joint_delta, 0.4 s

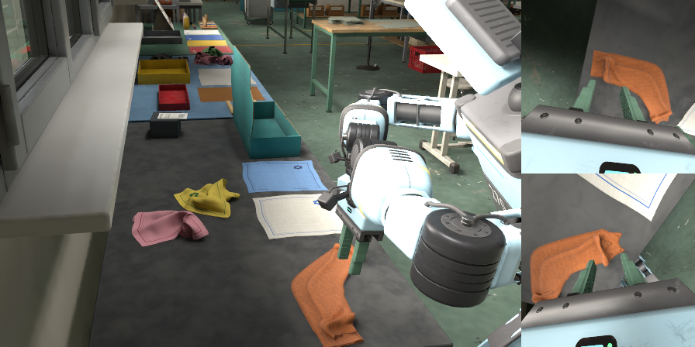R joints 110 42 -86 125 84 -93 119, 401 -151 99, 1 0 -100, -59 -80 0, 45. L joints 123 37 -89 120 -92 93 -78, 440 137 160, 13 4 -99, 32 -95 0, 45. Torso joints 397. Base. Camera 553 1015 710, 6 -92 -40, -100 -7 2

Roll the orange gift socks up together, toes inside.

R497499499499496501499500 L500500501500501501500515 B500500500
